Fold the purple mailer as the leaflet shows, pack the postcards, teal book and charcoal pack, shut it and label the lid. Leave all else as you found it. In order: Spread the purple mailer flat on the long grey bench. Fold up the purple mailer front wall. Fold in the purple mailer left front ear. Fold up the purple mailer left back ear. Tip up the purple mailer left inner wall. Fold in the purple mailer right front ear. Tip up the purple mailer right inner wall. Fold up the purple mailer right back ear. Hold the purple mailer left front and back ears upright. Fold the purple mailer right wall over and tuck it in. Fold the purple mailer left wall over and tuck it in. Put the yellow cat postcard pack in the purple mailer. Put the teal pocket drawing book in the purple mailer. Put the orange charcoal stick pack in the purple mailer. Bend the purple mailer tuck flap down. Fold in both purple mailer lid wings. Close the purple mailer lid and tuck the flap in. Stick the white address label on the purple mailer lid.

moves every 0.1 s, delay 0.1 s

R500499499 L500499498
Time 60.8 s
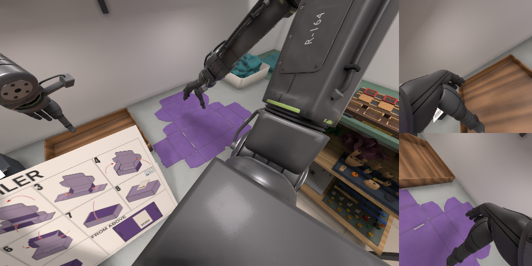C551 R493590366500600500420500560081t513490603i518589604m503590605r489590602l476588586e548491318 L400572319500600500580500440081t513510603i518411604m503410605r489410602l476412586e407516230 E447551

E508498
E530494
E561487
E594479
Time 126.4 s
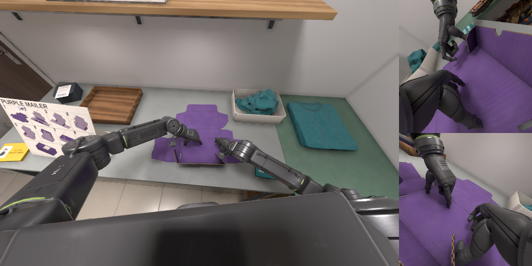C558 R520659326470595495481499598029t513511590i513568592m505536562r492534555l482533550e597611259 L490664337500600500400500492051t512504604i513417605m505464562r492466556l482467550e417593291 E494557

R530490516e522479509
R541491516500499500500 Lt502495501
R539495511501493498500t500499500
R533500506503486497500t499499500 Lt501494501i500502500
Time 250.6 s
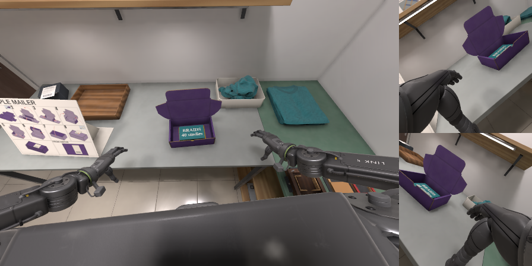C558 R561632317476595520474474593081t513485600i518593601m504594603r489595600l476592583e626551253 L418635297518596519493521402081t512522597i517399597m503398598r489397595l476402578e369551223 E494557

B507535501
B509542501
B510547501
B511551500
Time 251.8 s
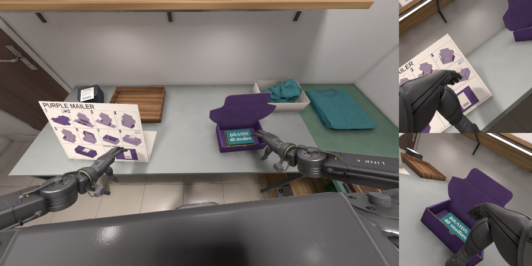C558 R562631317476595520474474593081t513485600i518593601m504594603r489595600l476592583e627551253 L419635297519596519493521402081t512522597i517399597m503398598r489397595l476402578e370551223 E494557

B515571501
B515570501
B514568501
B514566501
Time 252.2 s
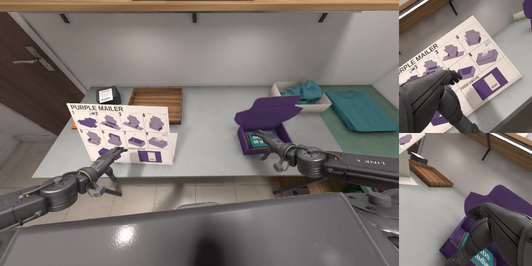C558 R562631317476595520474474593081t513485600i518593601m504594603r489595600l476592583e628551253 L419635297519596519493521402081t512522597i517399597m503398598r489397595l476402578e370551223 E494557

B513563500
B513560500
B512556500
B511551501
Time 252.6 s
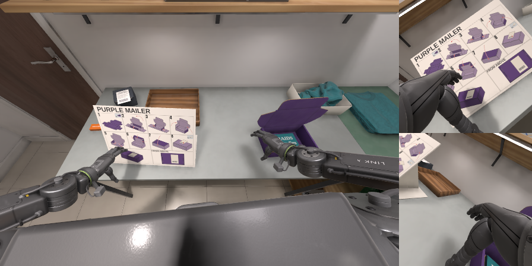C558 R562631317476595520474474593081t513485600i518593601m504594603r489595600l476592583e628551253 L419635297519596519493521402081t512522597i517399597m503398598r489397595l476402578e371551223 E494557

B510546501
B509541500
L502499499 B507535500
B506529500
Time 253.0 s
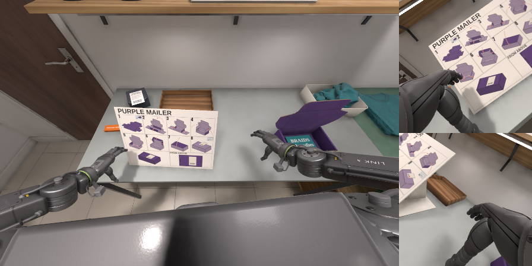C558 R562631317477595520474474593081t513485600i518593601m504594603r489595600l476592583e628551253 L419635297519596519493521402081t512522597i517399597m503398598r489397595l476402578e371551223 E494557

B505522501
B503516500
B502509500
hold
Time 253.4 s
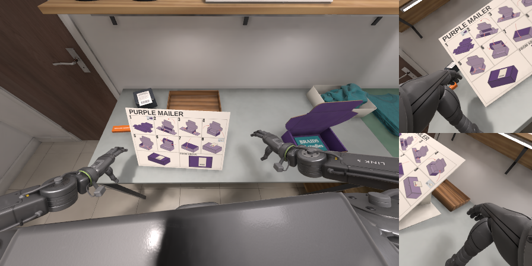C558 R562631317477595520474474593081t513485600i518593601m504594603r489595600l476592583e628551253 L419635297519596519493521402081t512522597i517399597m503398598r489397595l476402578e371551223 E494557

hold
hold
hold
hold
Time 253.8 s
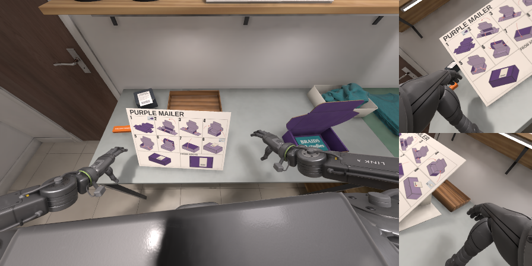C558 R562631317476595520474474593081t513485600i518593601m504594603r489595600l476592583e627551253 L419635297519596519493521402081t512522597i517399597m503398598r489397595l476402578e370551223 E494557

hold
hold
hold
L492501519498499501500i500501501m500501501r500502501l500502501
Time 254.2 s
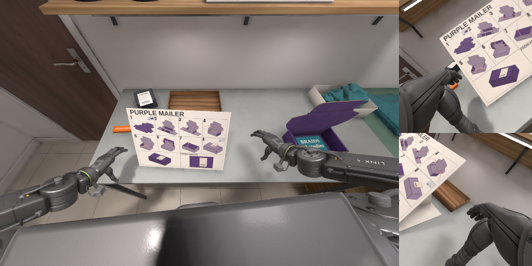C558 R562631317476595520474474593081t513485600i518593601m504594603r489595600l476592583e628551253 L419635298519596519493521402081t512522597i517399597m503398598r489397595l476402578e370551223 E494557

L484504538497498503500t500493505i500507505m500507505r500508505l500507505
L477505555496497504500t500488506i500512507m500512507r500512507l500511508
L475506562495496504500t501489506i500513507m500512506r500512506l500511507
L474505564495496504500t500490504i500513505m500512503r500512503l500511506
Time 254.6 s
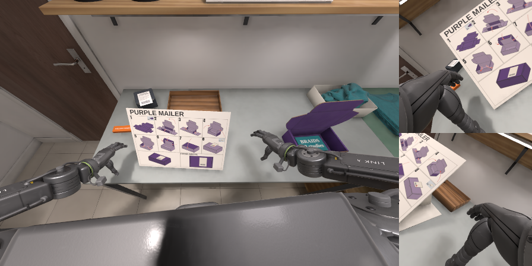C558 R562631317476595520474474593081t513485600i518593601m504594603r489595600l476592583e627551253 L415636306516597517494518402081t512517600i517404601m503404602r489404599l477410584e369554228 E494557

L474504564495496505500t500488502i500511502m500511501r500511501l500505503
L474504564495496505500t500489501m500512500r500512500l500504502
L474504564495496505500t500494500i500504500m500505500r500505500
L474504564495496505500t500496500i500505500m500505500r500505500e511511552
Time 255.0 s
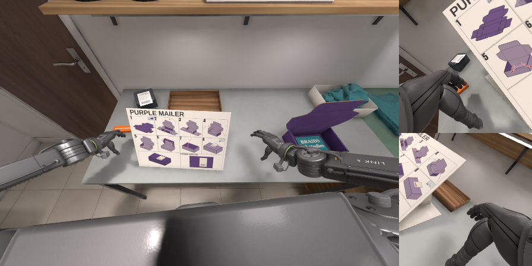C558 R562631317476595520474474593081t513485600i518593601m504594603r489595600l476592583e628551253 L406639326511599511497511401070t512502605i517419605m503419605r489419602l477421590e370561240 E494557

L474505564495496505500t500497500i500503500m500501500
L473505565496496505500t500490501i500505500m500503500
L473504565496496506500t500499500i501500500m500501500
L473504565496496506500t500493500i500504500m500503500
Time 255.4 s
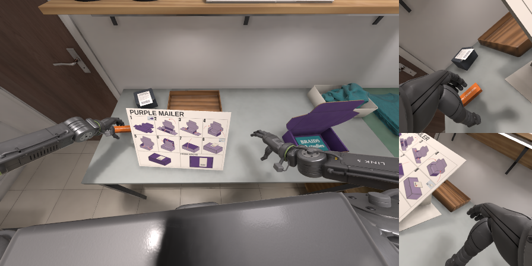C558 R562631317476595520474474593081t513485600i518593601m504594603r489595600l476592583e628550253 L398641346506600505501505400061t512497605i517424605m503423605r490424602l477422591e374564257 E494557

L474504561495497506500t500503499i500499500m500501500
L481503544t500502500
L489501525i500499500m500499500
L495499510500499502500
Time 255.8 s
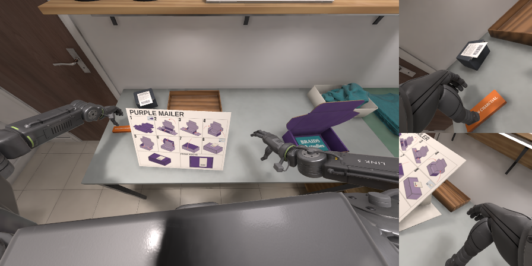C558 R562631317476595520474474593081t513485600i518593601m504594603r489595600l476592583e628550252 L390642365501600500504500400058t512495604i517425605m503425605r490424602l477422591e383567273 E494557

hold
hold
L499500499
L499502498
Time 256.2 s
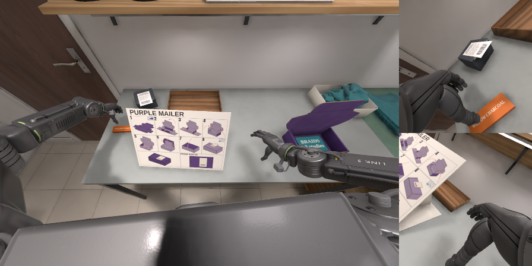C558 R562631317476595520474474593081t513485600i518593601m504594603r489595600l476592583e628550252 L389642367500600500505500400060t512497605i517425605m503424605r490424602l477422591e385568276 E494557

L500514495500499500500
L500528490
L500539487500498500500
L500544486
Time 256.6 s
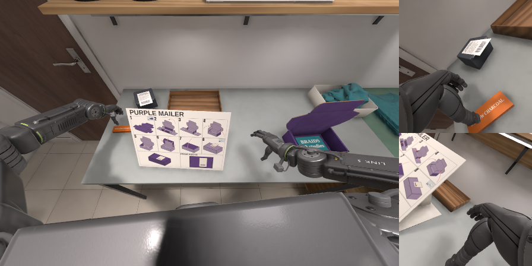C558 R562631317476595520474474593081t513485600i518593601m504594603r489595600l476592583e627550252 L389646366500600500505500400060t512497605i517425605m503424605r490424602l477422591e385569276 E494557

L501541490e511518505
L501535494
L500525497
L500517498
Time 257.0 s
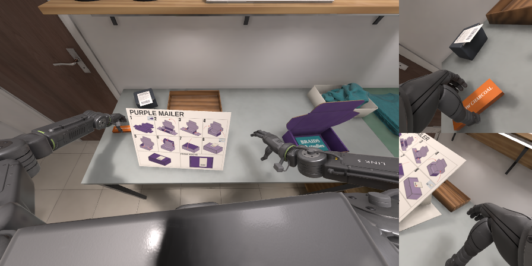C558 R562631317476595520474474593081t513485600i518593601m504594603r489595600l476592583e628550252 L389659363500600499507499400060t512497605i517425605m503424605r490424602l477422591e388575277 E494557

L500509499
L500504499501500500500
hold
Lt500499500i500503500m500503500r500503500l500502501
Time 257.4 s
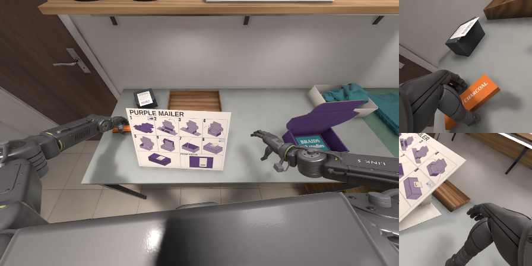C558 R562631317476595520474474593081t513485600i518593601m504594603r489595600l476592583e627550252 L389663363500600500507500400060t512497605i517425605m503424605r490424602l477422591e390578278 E494557

Lt500493500i500505500m500505500r500505500l500505501
Lt500491500i500505500m500505500r500505500
Lt500497500i500505500m500505500r500505500l500505500
Lt500497500i500505500m500505500r500505500l500504500
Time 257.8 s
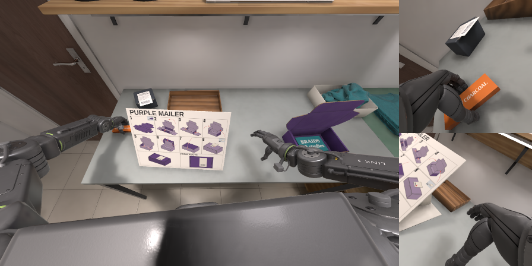C558 R562631317476595520474474593081t513485600i518593601m504594603r489595600l476592583e627550252 L389664363500600500507500400050t512492605i517429605m503429605r490428602l477427592e390578278 E494557

Lt501500500i500501500m500501500l500504500
Lt501494499i500502500m500501500
Lt500498500m500502500
Lt500497500i500503500
